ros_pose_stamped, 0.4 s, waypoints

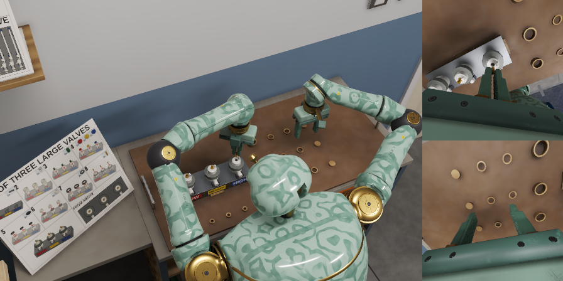R 479 -302 147, 0 0 -100, 3 100 0, 62. L 493 -41 155, 0 -1 -100, -64 -77 1, 6. Base. Camera -317 419 1348, 58 -26 -78, -40 -91 1
right_pose: {position: {x: 0.4788, y: -0.3018, z: 0.1466}, orientation: {x: 0.017, y: 1.000, z: 0.001, w: 0.002}}
right_gripper: {position: 0.0624}
left_pose: {position: {x: 0.4932, y: -0.0407, z: 0.1548}, orientation: {x: 0.940, y: -0.342, z: 0.001, w: 0.003}}
left_gripper: {position: 0.0060}
base: {forward: 0.0000, left: 0.0000, turn_left: 0.000}

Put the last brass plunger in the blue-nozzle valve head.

right_pose: {position: {x: 0.4788, y: -0.3020, z: 0.1465}, orientation: {x: 0.017, y: 1.000, z: 0.001, w: 0.002}}
left_pose: {position: {x: 0.4927, y: -0.0408, z: 0.1452}, orientation: {x: 0.940, y: -0.342, z: 0.001, w: -0.001}}
left_gripper: {position: 0.0000}
base: {forward: 0.0000, left: 0.0001, turn_left: 0.000}
